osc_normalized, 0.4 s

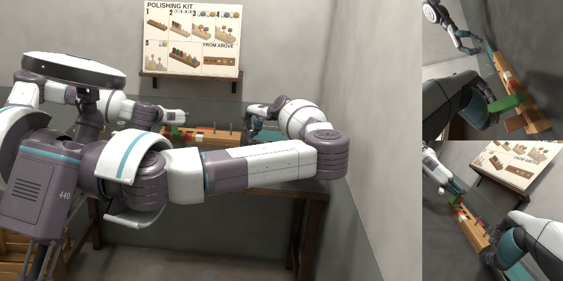R 882 -249 909, 24 29 -93, 60 71 38, 25, tips 21 35 153, 30 80 155, 5 81 154. L 822 76 926, 83 42 -37, -45 89 -1, 25, tips 21 -36 153, 30 -81 154, 5 -81 154. Base. Camera -619 -655 1582, 84 33 -43, 37 -93 3

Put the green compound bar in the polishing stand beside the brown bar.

[0.000, 0.000, 0.000, 0.000, 0.000, 0.000, 0.58, 0.000, 0.000, 0.000, 0.000, 0.000, 0.000, 0.000, 0.000, 0.000, 0.175, 0.000, -0.016, 0.075, -0.170, -0.263, 0.83, 0.000, 0.000, 0.000, 0.000, 0.000, 0.000, 0.000, 0.000, 0.000, 0.000, 0.000, 0.000]
